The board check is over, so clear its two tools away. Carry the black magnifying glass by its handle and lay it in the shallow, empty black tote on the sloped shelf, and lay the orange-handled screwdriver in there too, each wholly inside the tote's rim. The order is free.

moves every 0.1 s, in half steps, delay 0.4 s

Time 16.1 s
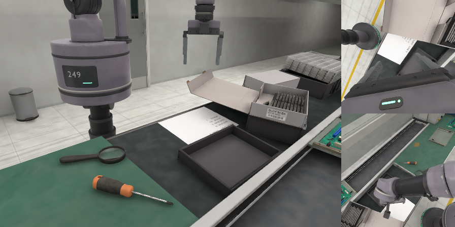C523 R529541462500600500600500494110e467428486

hold
R493500491
R482498475502502500500
R470496457504510499500
R461494441509520497493
R455492436512526498500
R457492439515530496487
R462494444515534496500
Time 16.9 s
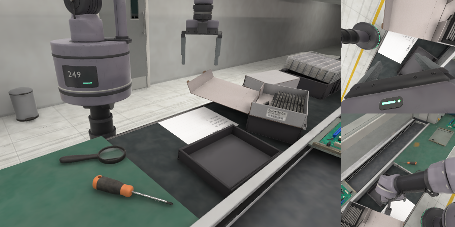C523 R525541457501600502600500491110e465427483

R462494444515534494495
R462494444513532492500
R462494444513532492494
R464494444513534492500
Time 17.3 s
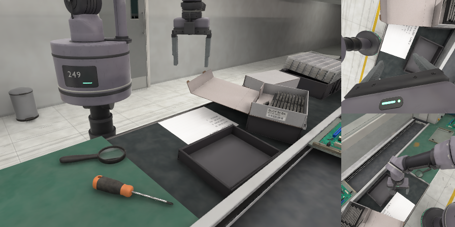C523 R516539444505599512595499468097e459426473

R465494442511534492495
R463492442512532490500
R463492442512532488495
R465494440510534487500
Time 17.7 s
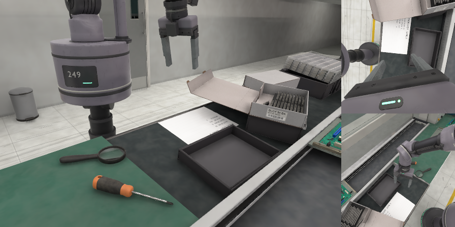C523 R508538431516597520583498445086e451426464

R465494440508534487494
R465492440508534487500
R465492438508532487495
R465492438506532485500
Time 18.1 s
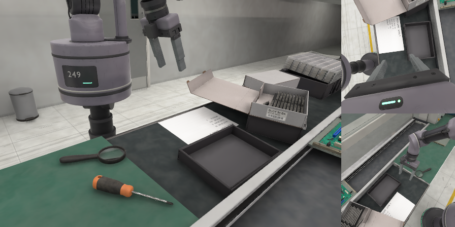C523 R500536418530593523566497425076e443427456

R463492438504534484494
R463492438504534484500
R463492436502534484495
R464492434500534484500
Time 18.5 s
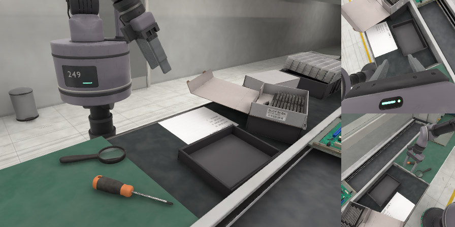C523 R492534404545587519545496411065e434428450

R463492436500534484496
R463492436500534484500
R462492433499534484500
R462492431497534483500
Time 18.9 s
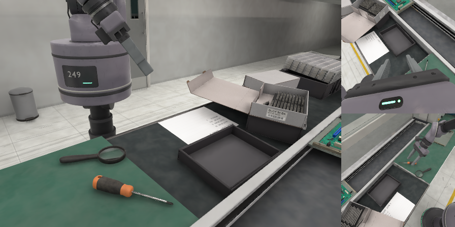C523 R483532390559581508520495402054e426429446

R462492433497534483500
R458490431496532485500
R455490426494528487500
R460492433496520489500
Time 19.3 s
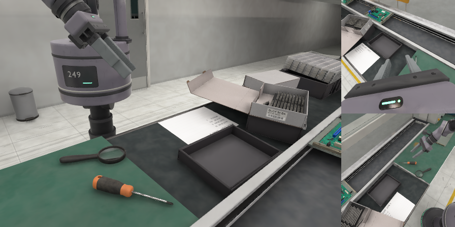C523 R475530375568572492494494400050e418431443

R470494449497512493500
R480498471
R494498489
hold
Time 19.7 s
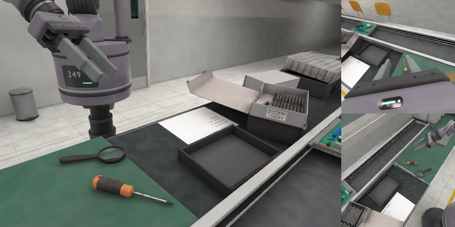C523 R466528360572565476473494404050e412435439

hold
hold
R500504500
R500512500e500510500
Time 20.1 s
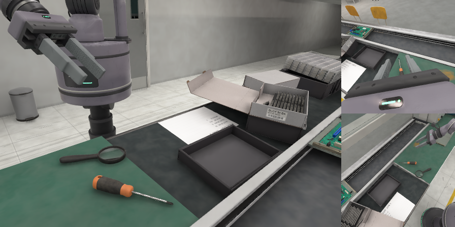C523 R463528356572564474471493404050e411437438

R500520500e500520502
R500530500e500530502
R500538500e500538500
R500548500e500544498
R500550500e500544498
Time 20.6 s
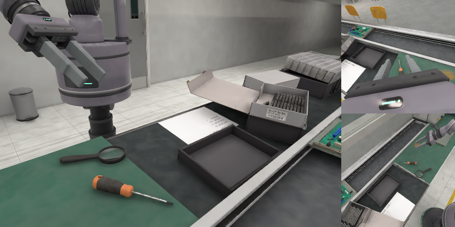C523 R463531356572564474471493405050e411439438

R500542500e500540500
R500538500e500538500
R500538500e500538500
R500538500e500538500
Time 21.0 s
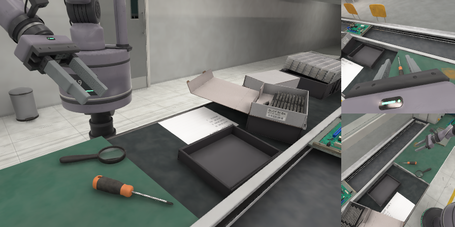C523 R463541356572564474471493404050e411448437

R500540500e500538500
R500538500e500538500
R500536500e500538502
R500538500e500540502
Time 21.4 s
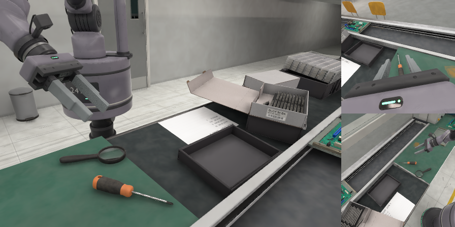C523 R463549356572564474471493404050e411457437

R500542500e500542500
R500542500e500542500
R500542500e500542500
R500540500e500540500
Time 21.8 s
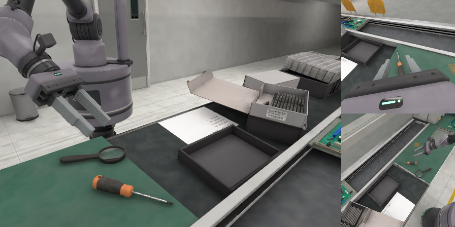C523 R463558356572564474471493404050e411466437

R500538500e500538500
R500538500e500538500
R500538500e500538500
R500536500e500538500
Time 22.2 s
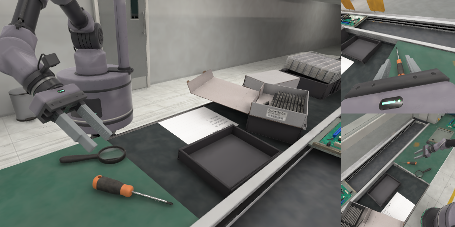C523 R463567356572564474471493404050e411475437

R500538500e500538500
R500538500e500538500
R500532500e500536502
R500522500e501528506
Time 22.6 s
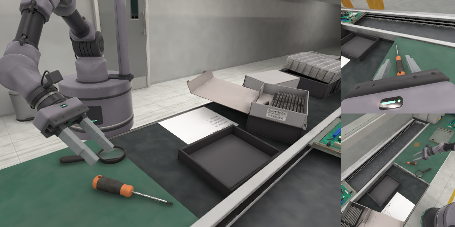C523 R463576356572564474471493404050e411483437

R500512500
hold
hold
hold
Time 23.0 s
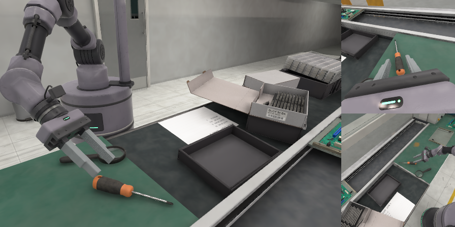C523 R463582356572564473471493405050e411491438

hold
hold
R508514499
R519530497
R526540492
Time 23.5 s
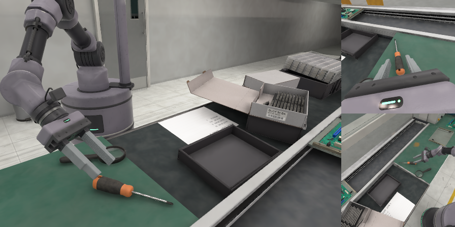C523 R463583356572564474471493404050e411491438

R526546492
R519540493
R513530494
R507516497
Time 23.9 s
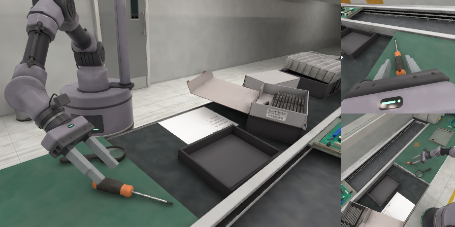C523 R467588355572564474471493404050e413495436

hold
hold
R500500500500500500460
R500502500500500500460
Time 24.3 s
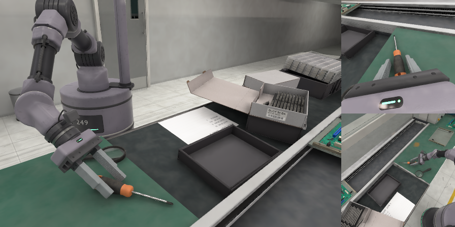C523 R470595354572564474471493404050e415500433

R500502500500500500460
R500500500
R500500500500500500460
R500500500500500500468
hold
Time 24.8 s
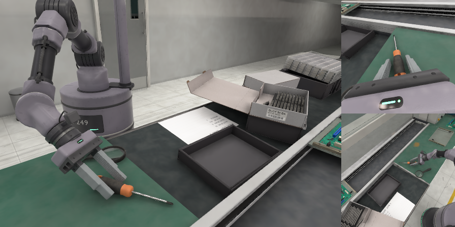C523 R470595354572564474471493404049e415500433

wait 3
R502486500
R502470502
R501454504
R499446504
R499452504
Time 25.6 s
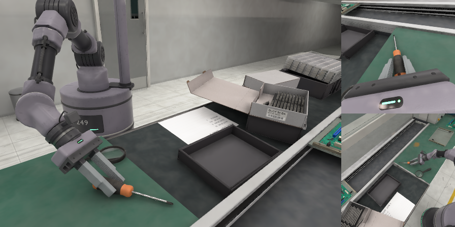C523 R470595354572564474471493404032e415500433

R502464502
R502482500
hold
hold
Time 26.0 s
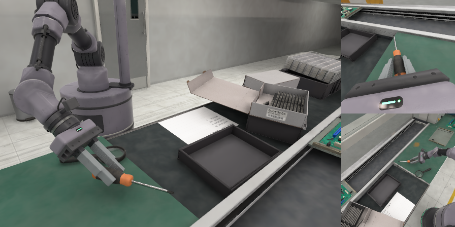C523 R470585355572564473471493405032e414493437

R515498506
R534498515500498500500
R557498527500494500500
R573498536502488500500
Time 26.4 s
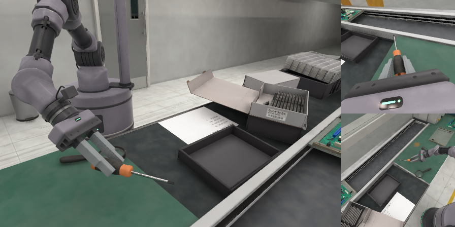C523 R470582355572564474471493404032e414492438

R586496544502482500500
R592496547502478498500
R594496547502478498500
R594496547502478498500
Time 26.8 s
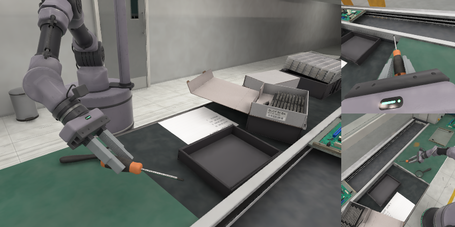C523 R479581359573564476474493404032e420491440

R596494547502476498500
R594494547502476500500
R594496547502478500500
R594494547502478498500
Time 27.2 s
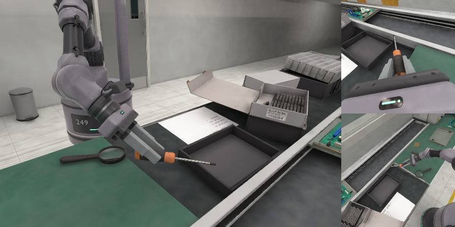C523 R500581369575565489490495401032e430493441

R592496547502478498500
R592498547502478498500
R592504547502478498500
R588514546502478500500
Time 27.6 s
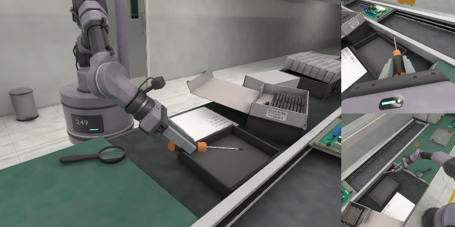C523 R521580380575566504508497400032e441498441

R578536545502480500500
R567558541502480498500
R544580531502486498500
R523592522502492498500
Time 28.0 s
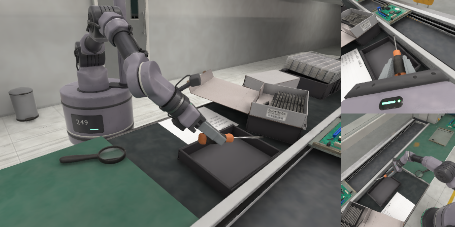C523 R541580391573566518525499403032e452511442

R508584513500496498500
R501572506
R499552504
R498536502
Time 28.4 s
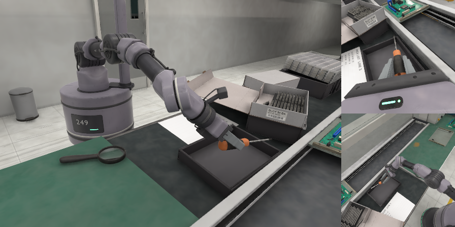C523 R554594399569566528537501407032e460532441

R498518500
hold
hold
hold
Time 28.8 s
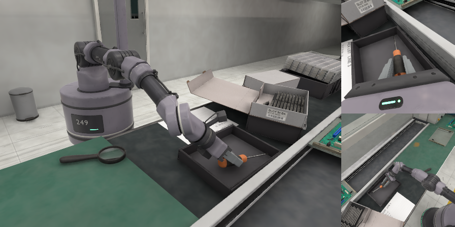C523 R554608401569566529539500408032e460540441

R500500500500500500517
hold
hold
hold
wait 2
